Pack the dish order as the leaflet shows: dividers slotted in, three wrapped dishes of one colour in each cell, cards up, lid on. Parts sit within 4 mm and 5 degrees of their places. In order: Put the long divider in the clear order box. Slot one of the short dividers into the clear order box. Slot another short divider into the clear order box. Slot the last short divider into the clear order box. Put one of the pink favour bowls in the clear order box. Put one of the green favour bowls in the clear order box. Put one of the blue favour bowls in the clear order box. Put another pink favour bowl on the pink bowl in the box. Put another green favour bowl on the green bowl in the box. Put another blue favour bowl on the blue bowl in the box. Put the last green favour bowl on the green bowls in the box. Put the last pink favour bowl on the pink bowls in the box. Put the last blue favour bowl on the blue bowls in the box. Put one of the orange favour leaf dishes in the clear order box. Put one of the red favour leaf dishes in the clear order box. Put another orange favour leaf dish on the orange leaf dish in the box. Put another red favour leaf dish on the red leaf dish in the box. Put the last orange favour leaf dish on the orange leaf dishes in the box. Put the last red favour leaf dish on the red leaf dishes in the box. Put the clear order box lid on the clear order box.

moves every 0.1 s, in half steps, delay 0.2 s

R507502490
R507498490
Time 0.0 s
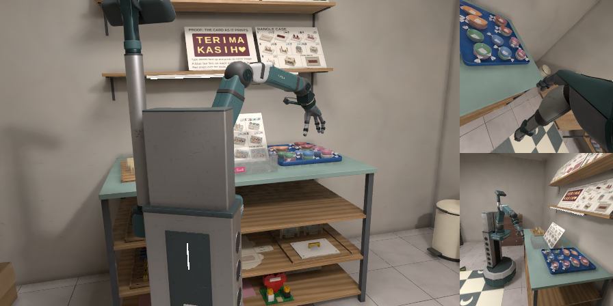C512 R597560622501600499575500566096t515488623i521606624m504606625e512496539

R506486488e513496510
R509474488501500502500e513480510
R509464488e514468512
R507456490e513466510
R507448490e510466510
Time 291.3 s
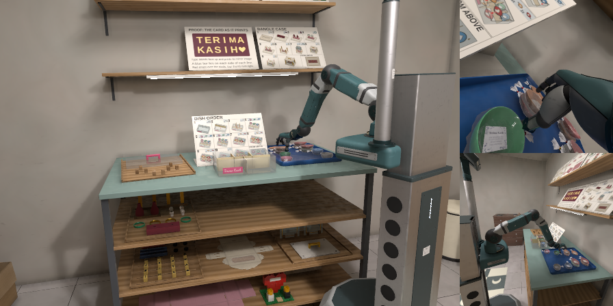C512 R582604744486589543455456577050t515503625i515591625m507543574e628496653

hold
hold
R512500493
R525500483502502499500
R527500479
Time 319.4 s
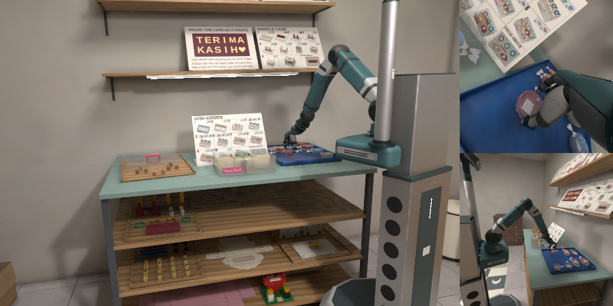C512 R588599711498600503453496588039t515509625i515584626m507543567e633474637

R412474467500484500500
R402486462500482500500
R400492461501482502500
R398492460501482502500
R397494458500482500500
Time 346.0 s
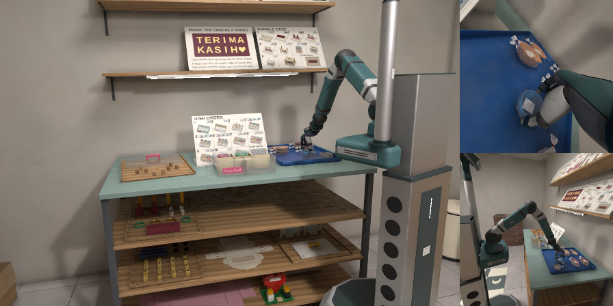C512 R615605726503600501467500594039t515510625i515584626m507543569e642480647

R474430480500492500500m500501498
R443450465500486500500
R419472454500482500500
R410486448499480498500
R404492448500478500500
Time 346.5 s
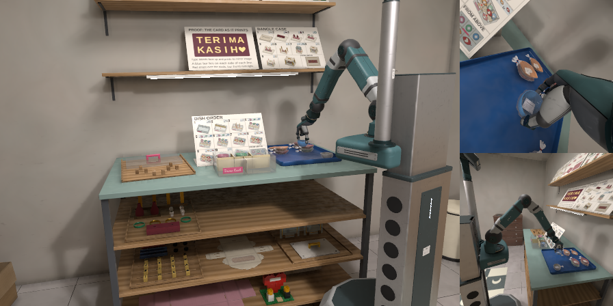C512 R608588722503600502462499592039t515510625i515584626m507544566e642470637

R402494444500478500500
R400494443500478500500
R400494443500478500500
R399494441500478500500
R398494442500478500500
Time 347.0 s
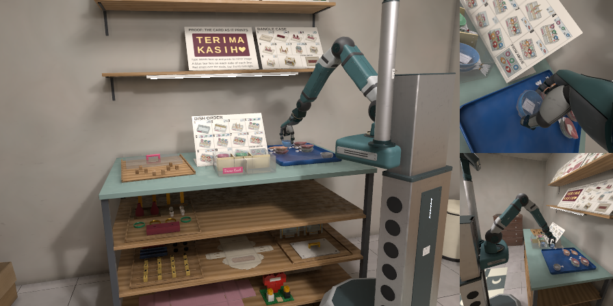C512 R581585707503600503442500582039t515510625i515584626m507544565e634468630

R398494442500480500500
R398494440500480500500
R404494440500480500500
R409494444500482500500
R427496455501486502500
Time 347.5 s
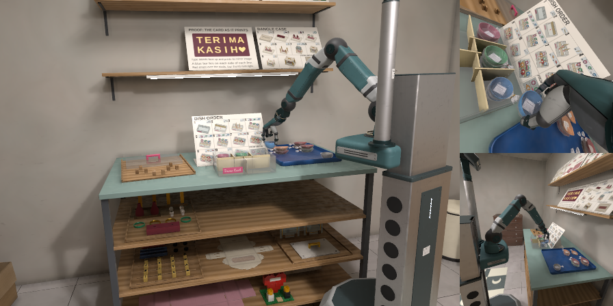C512 R555583693503600503427500568039t515510625i515584626m507544565e624470625

R449498466501492502500
R472498476500496500500
R486500485
hold
hold
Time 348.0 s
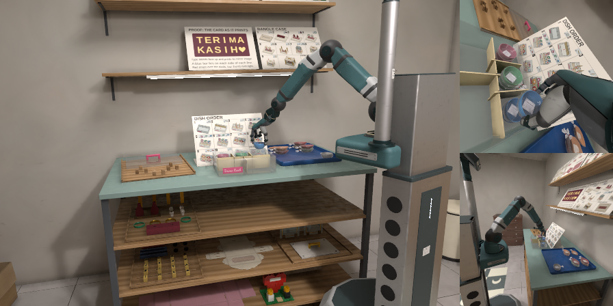C512 R542583685503600503421500561039t515510625i515584626m507544565e617472622

hold
R498512494
R496528495499502498500
R495542496
R496546495
R500540493
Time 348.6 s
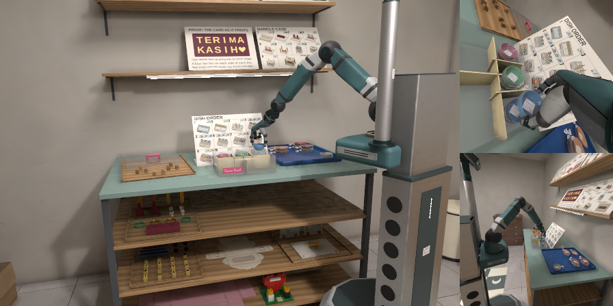C512 R541585685503600502421501561039t515510625i515584626m507544565e616473623

R500528493
R499520496
R499514496
R498508494
hold
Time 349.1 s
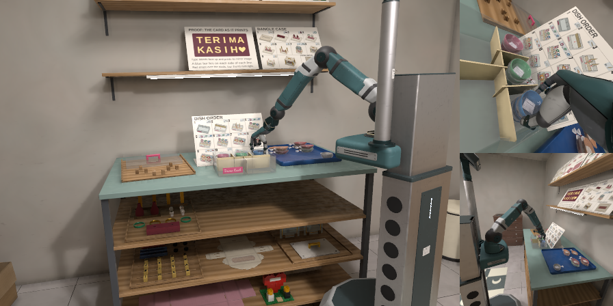C512 R541594685503600502421501561039t515510625i515584626m507544565e613478626

hold
Rt500505500i500495500m500500499
Rt500502500i500498500
Rt500499500i500501500m500500501
Rt500497500i500503500m500500501
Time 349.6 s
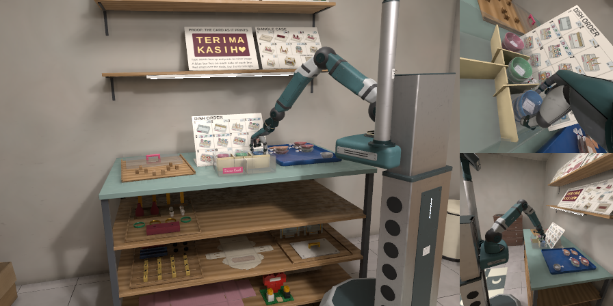C512 R541596685503600502421501561039t515510625i515584626m507544565e612479626

Rt500497500i500503500
hold
Rt500498500i500502500m500499503
R498494494t500498500m500499505
R498488494m500500506
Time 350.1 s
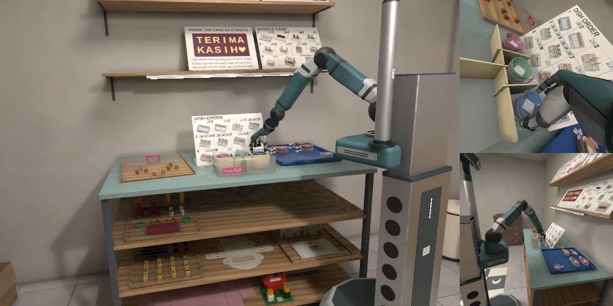C512 R541595685503600502421501561044t515507625i515587626m507544566e612479626

R500478493m500500505
R501468494
R499468496
R498476494m500500501
R498486494
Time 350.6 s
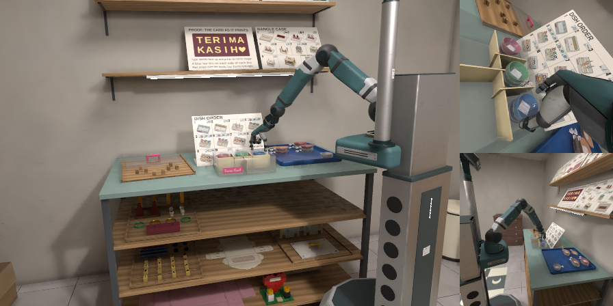C512 R541590685503600502421501561046t515505625i515589626m507543573e614476625

hold
hold
hold
R505502496500502500500t500497500i500503500
R523502500500508503500
R545502506498514504500
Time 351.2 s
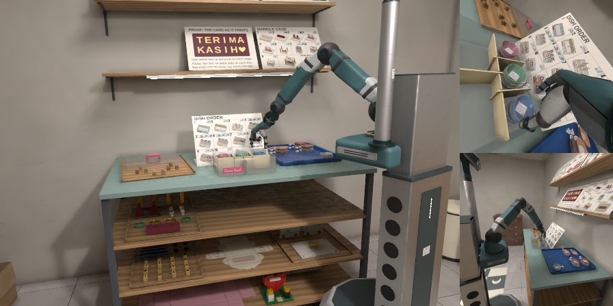C512 R541587685503600502421501561046t515505625i515589626m507543574e615474624

R570504512498522507500
R587504519496528508500
R599506520495532509500
R601506523495534509500
R601506523495534509500
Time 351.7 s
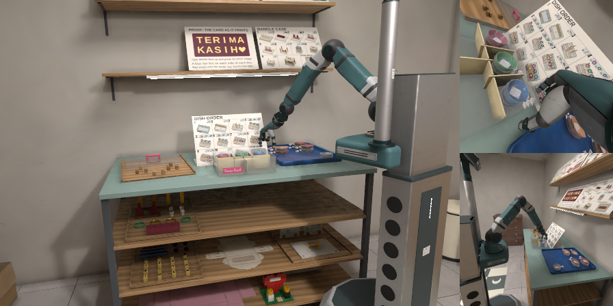C512 R555588688498600500432499573050t515502625i515591626m507543574e622470624

R604506524496534508500
R602504525497532510500
R601506523497532510500
R600506522497534510500
R601506523497534510500
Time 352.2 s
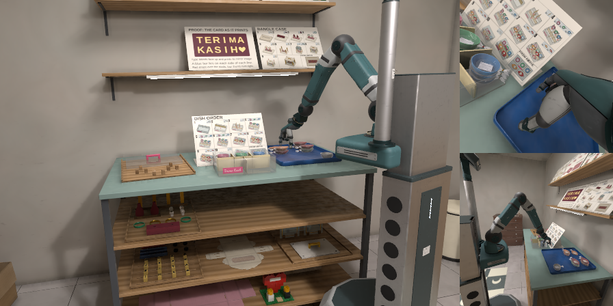C512 R581589695488599497458498591050t515502625i515591626m507543574e633466626

R601506523497534510500
R601506523497534510500
R600506522499532508500
R601506520499532508500
R603504522500534510500
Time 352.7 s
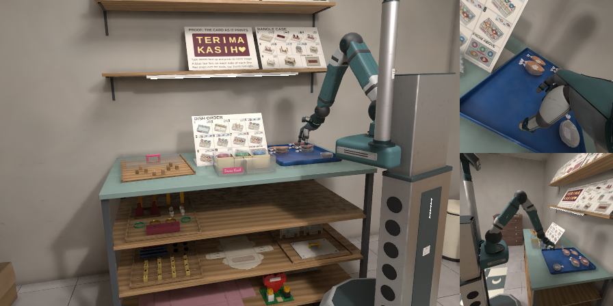C512 R606590701478598500489498599050t515502625i515591626m507543574e643464629

R603504522500534510500
R601506520500534510500
R601506520502532509500
R597506518502530509500
R587506514502526509500
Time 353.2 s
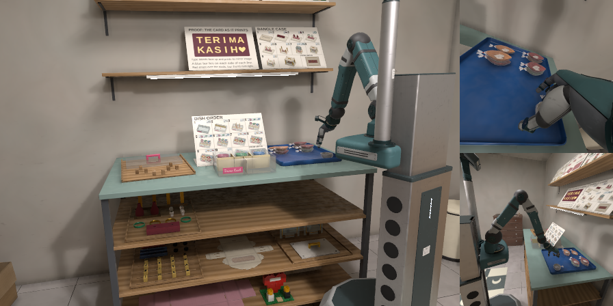C512 R629591707470595507520499598050t515502625i515591626m507543574e652464632

R567504509502520506500
R548504506501512504500
R530502502
hold
hold
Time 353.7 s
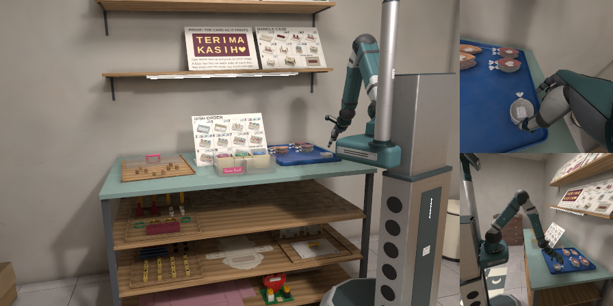C512 R646592712466593515540500591050t515502625i515591626m507543574e659465634

hold
R509508498
R501526502500498500500
R495542506500496500500
R490554507500494500500
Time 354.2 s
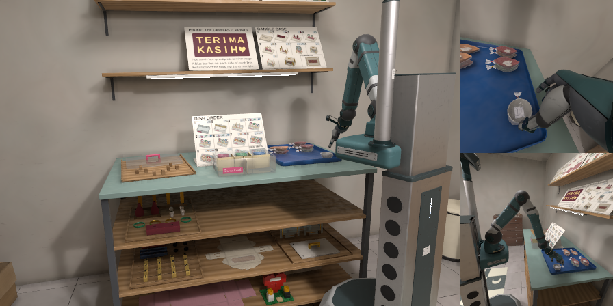C512 R647593712466593515541500591050t515502625i515591626m507543574e659466635

R491552505
R494540505501496502500
R498526501
R504514499
hold
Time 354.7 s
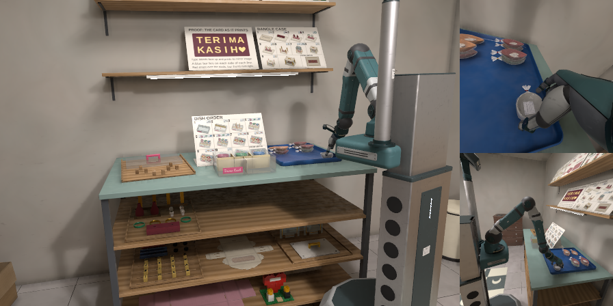C512 R643605714466593514537500593050t515502625i515591626m507543574e657474644

hold
Rt500501500i500498500
Rt500503500i500497500
hold
Rt500503500i500497500
Rt500503500i500497500
Ri500497500
Rt500503500i500497500
Ri500497500
Rt500502500i500497500
Rt500503500i500496500
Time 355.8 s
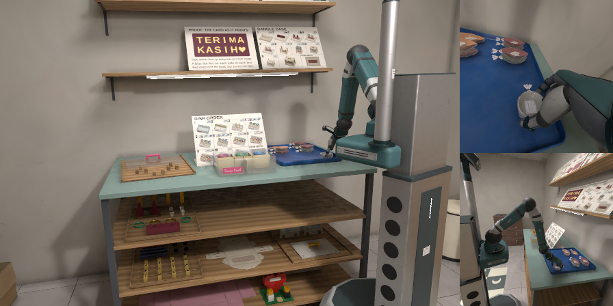C512 R642606714466593514537500593043t515507625i515586626m507543574e656476646

Rt501500500i500499500
Rt501504500i501495500m500500498
Rm500500497
R509500498t500506500i501494500m500500497
R507486500m500500497
R504468499500498500500m500500497
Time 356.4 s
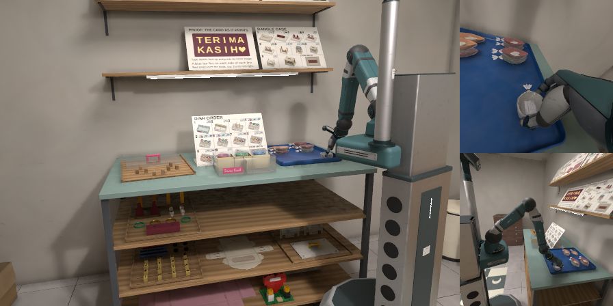C512 R642606714466593514537500593040t516508625i515583626m507543572e656476646

R489450499500494500500m500500497
R470444500500490500500m500500497
R466476501498490501500
R474522500498494501500i500494499m500500497
R488546501
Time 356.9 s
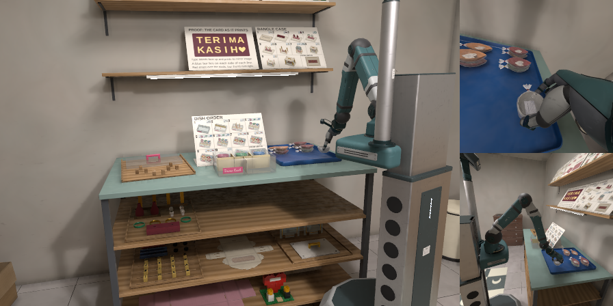C512 R638597714466593513534499594039t515509625i516582626m507544568e655469639

R498546501501498502500
R505534496t501507500i500495500m500501499
R508522497
R507510500
hold
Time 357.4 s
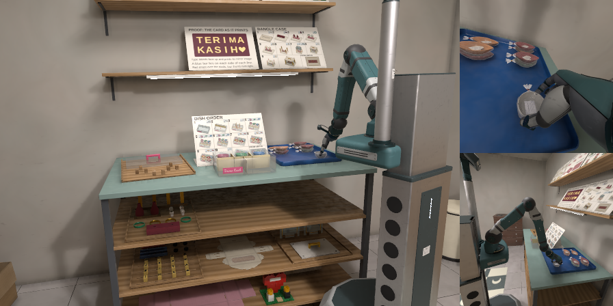C512 R634605714465593511531500595040t515509625i515582625m507544564e652475645

hold
Rt500505500
Rt500502500i500498500
Rt500499500i500501500
Rt500497500i500503500
Rt500495500i500505500
Rt500493500i500508500m500499504
Rt500496500i500506500m500500506
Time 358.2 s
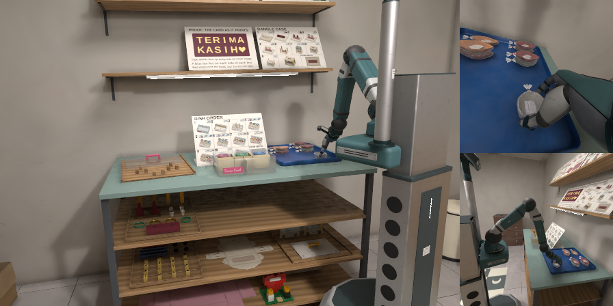C512 R634606714465593512531500595043t516507625i515585625m507545564e652476646

R507490500i500503500m500500506
R507476500m500500506
R504460499498494497500
R502452499491490492500
R498464501487484487500m500500501
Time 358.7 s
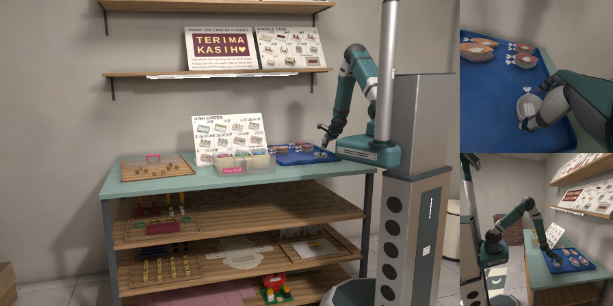C512 R634603714465593511531500595051t515502625i515592625m507544572e653474644

R496482501482478483500
R492492503481474482500
R491494502481474482500
R493494500479474483500
R493494500481472485500
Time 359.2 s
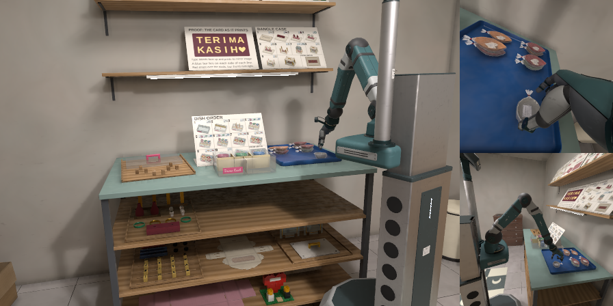C512 R631596714479597493514510599051t515502625i515592625m507544574e652469638

R491494502481472485500
R491496502480472487500
R491496502480474487500
R493496500483474491500
R494496499487480493500
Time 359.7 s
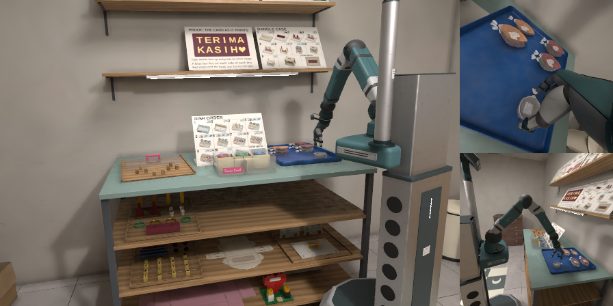C512 R629594714498596472492528596051t515502625i515592625m507544574e650470639

R496498498491486495500
R499500498496492498500
hold
hold
R504502499
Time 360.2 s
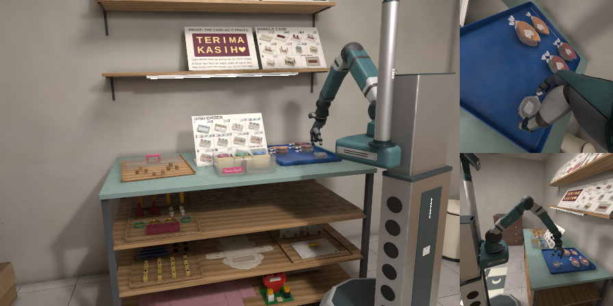C512 R627594714508593464481537591051t515502625i515592625m507544574e648473642

R504516499498500501500
R506534498
R508546501
R512546503500500500500
R528532506
R544514511502500499500
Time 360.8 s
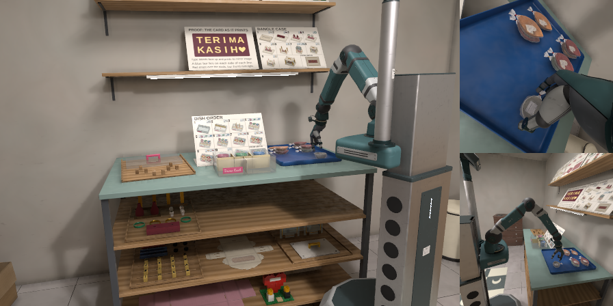C512 R628600714508593463481538591051t515502625i515592625m507544574e648476645

R556502507502498499500
R559500498502498499500
R557500486502498499500
R555500476500498497500
R550500467
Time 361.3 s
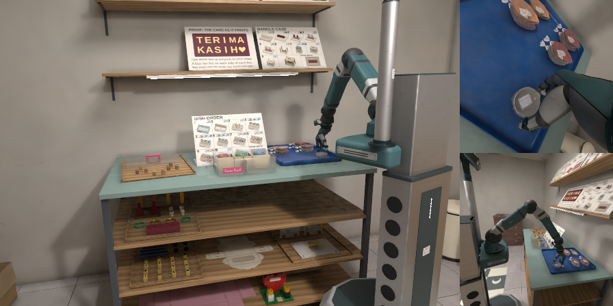C512 R637604716510593463481538591051t515502625i515592625m507544574e652478648

R541500458
R532502453
R524502449500498500500
R515500451
R506500455
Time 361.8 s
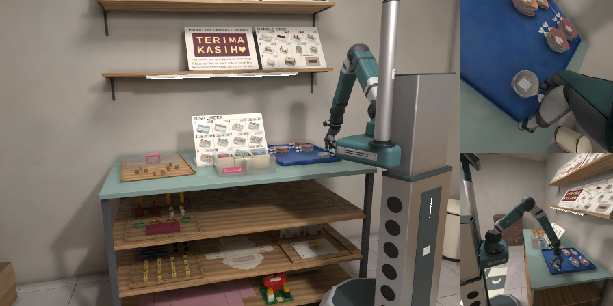C512 R648604708512592464481538591051t515502625i515592625m507544574e657474644

R504496472
R507488492
R508466501
R507442502
R506438501
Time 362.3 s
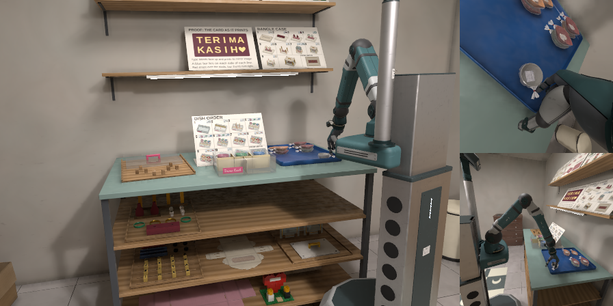C512 R649603699513593464481538591051t515502625i515592625m507544574e657469639

R506452498
R506474498
R506490498
hold
hold
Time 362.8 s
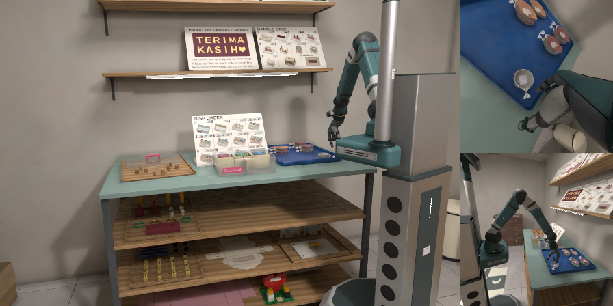C512 R649590699513593464481538591051t515502625i515592625m507544574e658463631

hold
B500500497
B500500491
B500500484
B500500476
R507502500 B500500469
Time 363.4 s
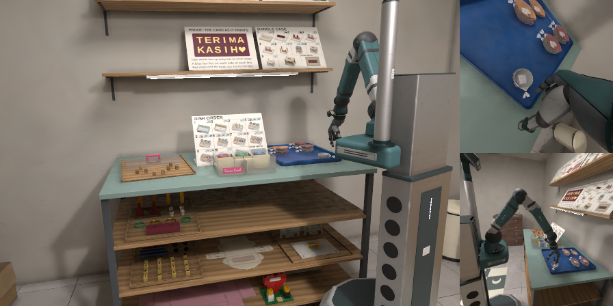C512 R651589699512592464482538591051t515502625i515592625m507544574e658463631

B500500461
B500500455
R508500497501502502500 B500500449
B500500444
B500500438
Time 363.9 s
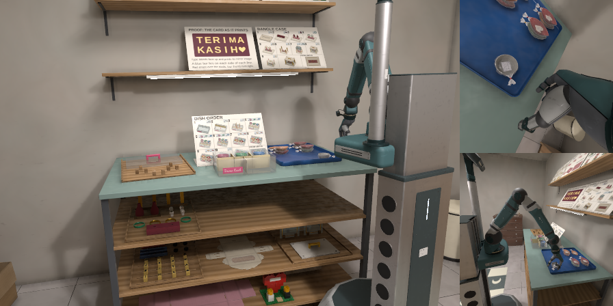C512 R667589701508592463493538592051t515502625i515592625m507544574e666463632

B500500433
B499500426
B498500422
R508500494 B498501423
B500500419
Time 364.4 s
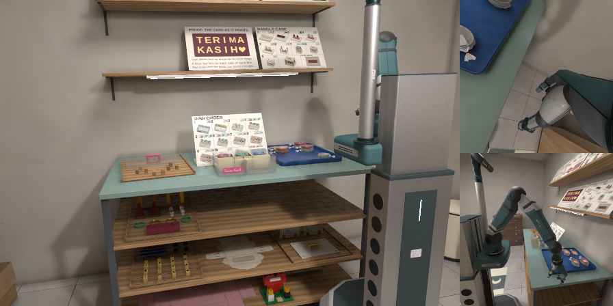C512 R698589698498593462516538591051t515502625i515592625m507544574e681463631

B501500417
B501500416
B501500414
B501500414
B500500415
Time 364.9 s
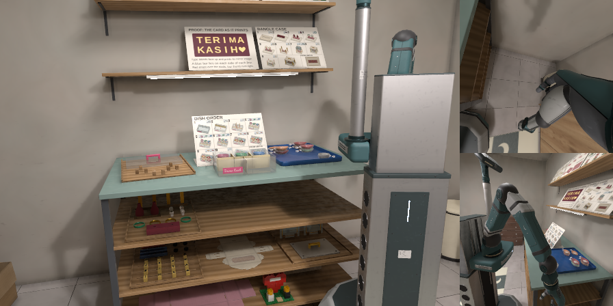C512 R735589683487593464542538582051t515502625i515592625m507544574e698463624

B500500417
B500500419
B500500422
B500500424
B500500428
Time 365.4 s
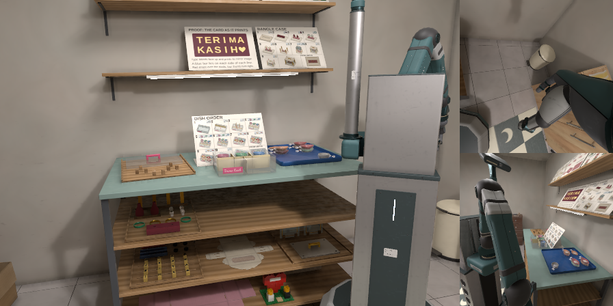C512 R766589657477593470566538565051t515502625i515592625m507544574e713463613

B500500433
R501502494 B500500438
B500500444
B500500449
B499500454
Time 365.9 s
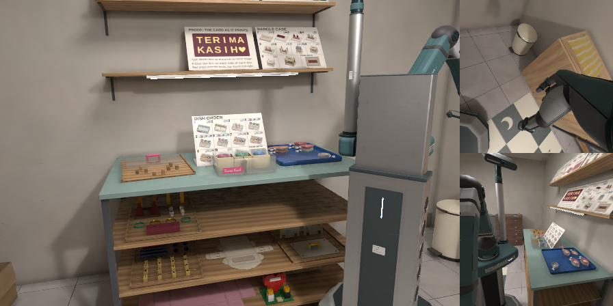C512 R784589631470593477580538548051t515502625i515592625m507544574e723463600

R511508491 B499500460
B500500470
B501500476
B500500484
R500498487503498500500 B500500492
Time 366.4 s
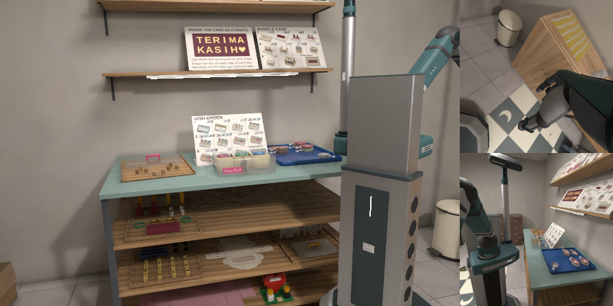C512 R792589611467592482587538532051t515502625i515592625m507544574e730466592

B498500500
B492500509
B481499521
B469499532
R501500482 B459498541
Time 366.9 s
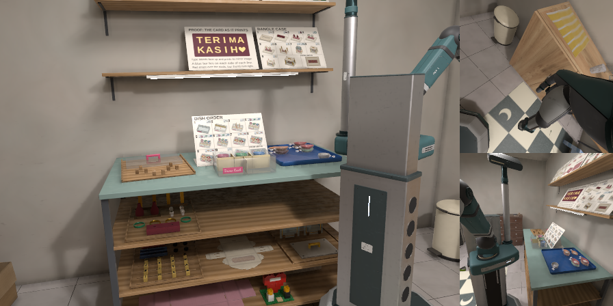C512 R792590608466592482587538530051t515502625i515592625m507544574e730466589

B451498551
B444497558
B438496563
R509502478 B434496568
R510502480504498502500 B433496568
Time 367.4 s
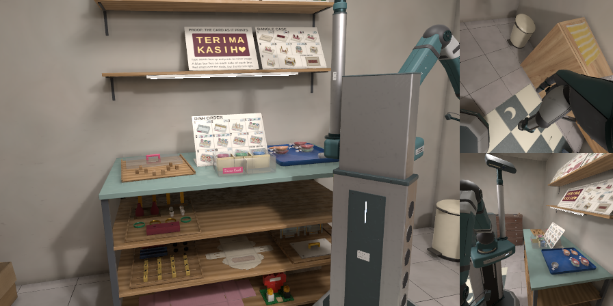C512 R771590613469592477582538542051t515502625i515592625m507544574e708465583

B433496569
B434496568
B437496564
B442497559
B449497551
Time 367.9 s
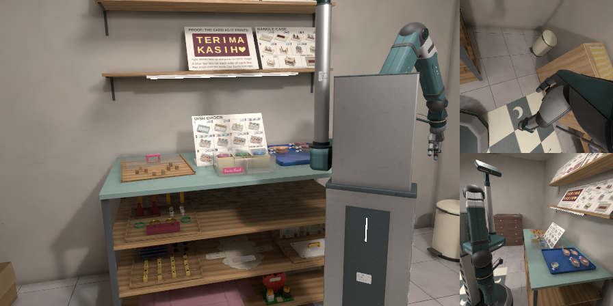C512 R728589611477592469567538563051t515502625i515592625m507544574e678464567

B459498542
B468498532
R517504487 B479499521
B489499509
B502499507
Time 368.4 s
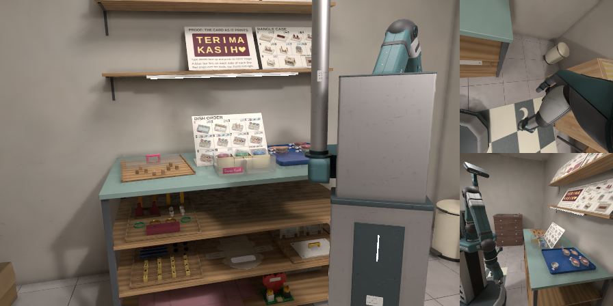C512 R703589604482592466555538574051t515502625i515592625m507544574e660465552

B515499517
B527500533
B539501549
B549502561
R498504504 B556503568
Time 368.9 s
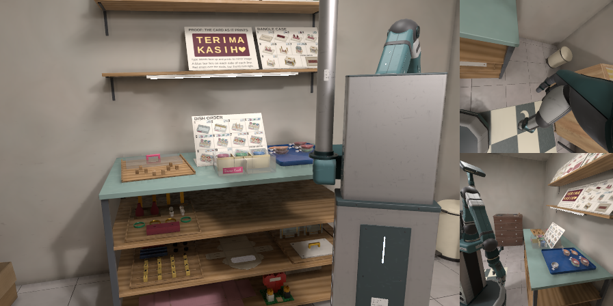C512 R699589606483593466551538577051t515502625i515592625m507544574e658465558

B562504574
R502502499 B565505577
B566505577
B562505573
B556504566
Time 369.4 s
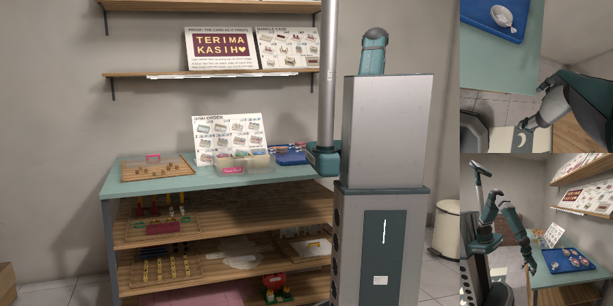C512 R675591657492592462529539587051t515502625i515592625m507544574e647464594

B550504557
B541503545
R504498492 B529502531
B515501517
hold
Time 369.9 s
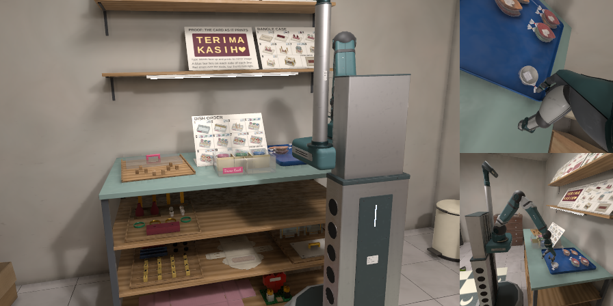C512 R641590692501592462508538592051t515502625i515592625m507544574e629463625

R507498492
R506500495
hold
hold
hold
